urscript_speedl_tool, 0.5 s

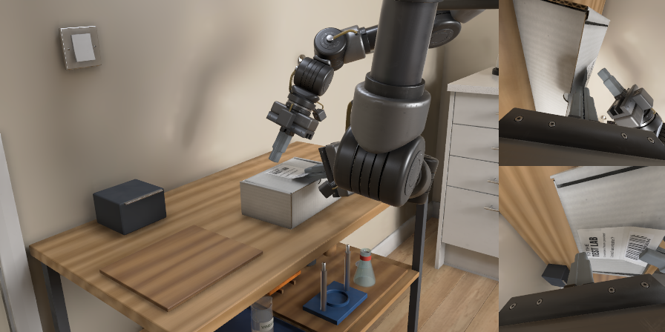R 47 348 1100, -46 88 -10, 73 31 -61, 0. L 126 367 1033, -54 33 78, -26 -94 21, 0. Base. Camera 1265, -1 32 95, 100 4 0

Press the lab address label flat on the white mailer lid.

speedl(in_tool([0.011, 0.010, 0.034, 0.01, -0.01, 0.01]), a=5) # right
rq_move(255) # right
speedl(in_tool([0.000, 0.000, 0.000, 0.00, 0.00, 0.00]), a=5) # left
rq_move(255) # left
set_base([0.000, 0.000, 0.000])
